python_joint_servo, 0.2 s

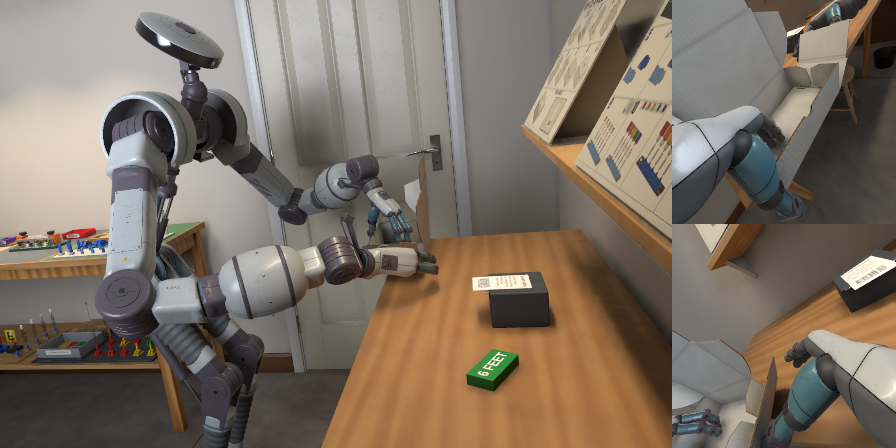R joints 39 47 -24 105 88 -35 41, 696 -168 67, -1 94 -35, 99 -5 -16, 119, tips 21 -15 151, 30 130 153, 6 130 154. L joints 43 39 -24 121 46 -80 8, 604 159 27, -8 -3 -100, -82 57 5, 99, tips 21 2 153, 30 -118 155, 6 -118 155. Torso joints 449. Base. Camera 872 -1488 495, -24 94 -23, 97 22 -13
right.servo_j([0.681, 0.827, -0.420, 1.827, 1.539, -0.618, 0.724])
right.gripper.move(0.119)
right.move_thumb(0.021, -0.015, 0.151)
right.move_index(0.030, 0.130, 0.153)
right.move_middle(0.006, 0.130, 0.154)
left.servo_j([0.755, 0.678, -0.425, 2.120, 0.809, -1.393, 0.138])
left.gripper.move(0.099)
left.move_thumb(0.021, 0.002, 0.153)
left.move_index(0.030, -0.118, 0.155)
left.move_middle(0.006, -0.118, 0.155)
torso.move(0.449)
base.move(0.000, 0.000, 0.000)

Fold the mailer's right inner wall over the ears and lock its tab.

right.servo_j([0.754, 0.809, -0.489, 1.855, 1.399, -0.687, 0.978])
right.move_thumb(0.022, -0.013, 0.152)
right.move_index(0.030, 0.129, 0.153)
left.servo_j([0.774, 0.669, -0.444, 2.080, 0.829, -1.427, 0.135])
left.gripper.move(0.104)
left.move_thumb(0.021, 0.001, 0.153)
left.move_index(0.030, -0.117, 0.154)
left.move_middle(0.005, -0.128, 0.156)
